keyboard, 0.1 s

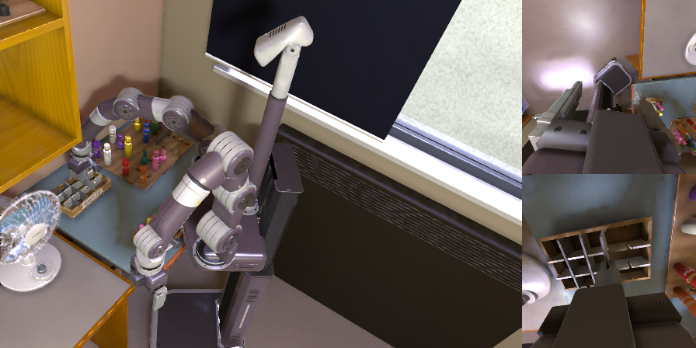R -441 1337 1203, -6 100 3, 45 0 89, 3. L -80 1072 594, -1 100 -1, -68 0 73, 94. Base. Camera 1426, 15 69 71, 98 -21 0

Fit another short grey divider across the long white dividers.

R> f1 x3
